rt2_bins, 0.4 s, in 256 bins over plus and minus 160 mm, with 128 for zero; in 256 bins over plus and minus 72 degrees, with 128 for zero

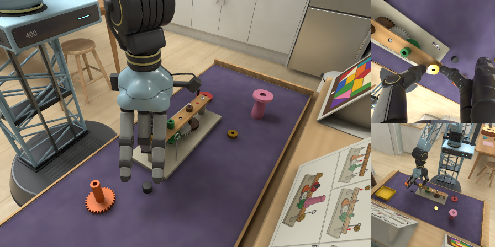R 688 -159 902, 1 0 -100, 45 -89 0, 30, tips 0 -28 176, 30 108 170, 0 26 178, -30 109 170. Camera 934 -464 1277, -35 67 -65, 87 49 4

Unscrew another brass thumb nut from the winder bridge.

0 128 128 128 128 128 52 201 128 128 128 128 132 126 128 128 128 128 137 121
